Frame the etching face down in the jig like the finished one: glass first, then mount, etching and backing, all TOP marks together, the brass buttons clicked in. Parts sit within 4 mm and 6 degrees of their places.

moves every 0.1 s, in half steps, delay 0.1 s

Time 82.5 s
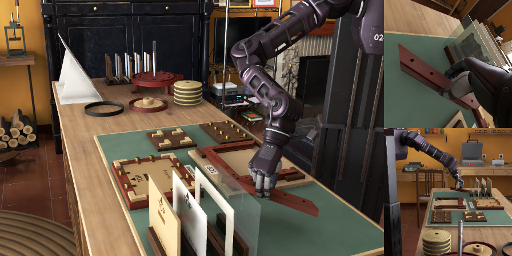C521 R549622470505599513452514413023t512520605i521554606m506555605r491535548l482535543e538552548

R524500581504414501500
R522500580502416501500
R522500580502414501500
R521500578502416501500
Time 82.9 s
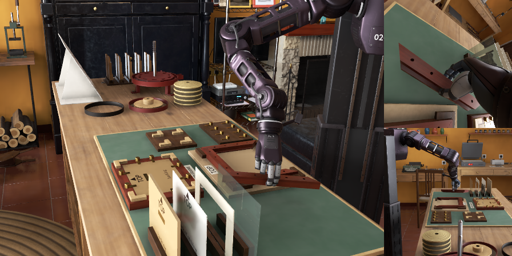C521 R553622486496599515507515401023t512520605i521554606m506555605r492536547l482535543e532541558

R520500573502416501500
R520500573501416503500t504518495
R520500575501416503500
R521500578501416503500
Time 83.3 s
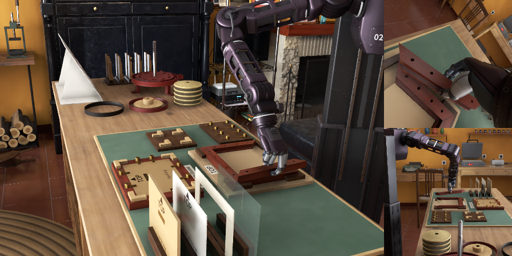C521 R556622501486598511559517421023t513520605i521555606m506555605r492536547l482535543e530533563

R521500578500414500500
R522500580499416502500
R523500583499416502500
R522500587501418503500
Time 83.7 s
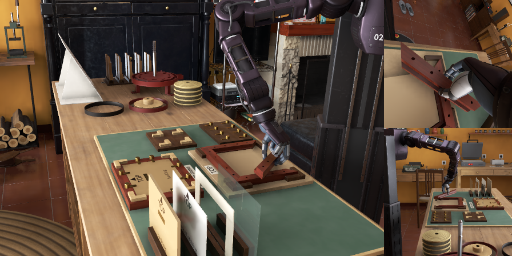C521 R560622518481598499594518473023t513519605i521555606m506555605r492536547l482535543e529529566

R520500586501420503500
R518502579499430502500
R519506573500440500500
R515512559500454500500
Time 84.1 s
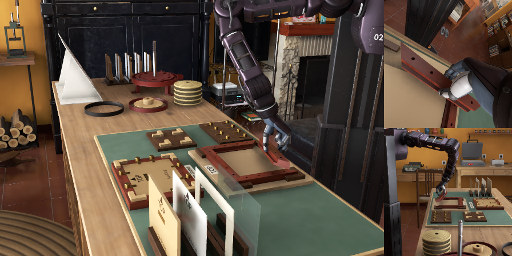C521 R563623532482598490597519516023t513519605i521555606m506555605r492536547l482535543e529526569

R512516543500468500500
R508514524500482500500
R505508510502492501500
hold
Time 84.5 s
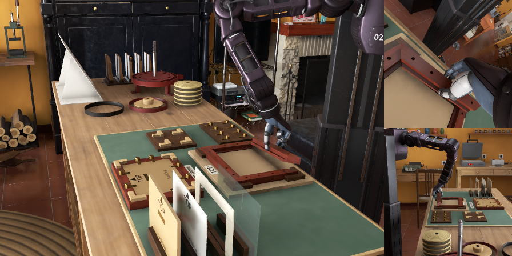C521 R565626540484598487591519535023t513519605i521555606m506555605r492536547l482535543e529527569

R503500499
R503500499500500500500
hold
hold
hold
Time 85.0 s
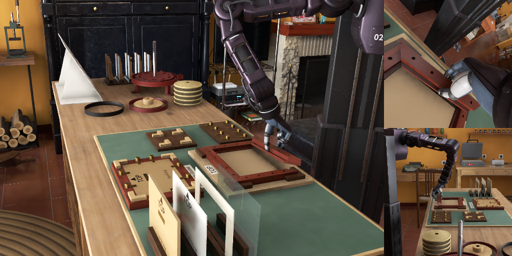C521 R565626540484598487591519536023t513519605i521555606m506555605r492536547l482535543e529527569

hold
hold
R501500496
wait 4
R504502499
R507506498t502519494m499493498
